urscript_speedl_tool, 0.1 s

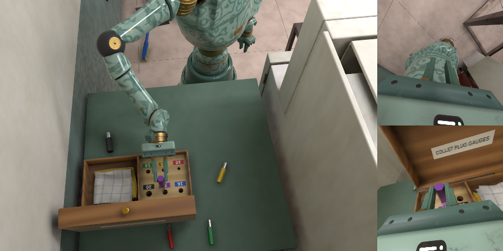R -118 1109 430, 8 32 -94, -100 1 -8, 23. L 281 1520 1378, 0 100 1, 63 1 -78, 24. Base. Camera 2086, -2 87 50, 100 2 0

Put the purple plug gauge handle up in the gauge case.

speedl(in_tool([0.000, 0.000, 0.000, 0.00, 0.00, 0.00]), a=5) # right
rq_move(254) # right
speedl(in_tool([0.000, 0.000, 0.000, 0.00, 0.00, 0.00]), a=5) # left
rq_move(200) # left
set_base([0.000, 0.000, 0.00])
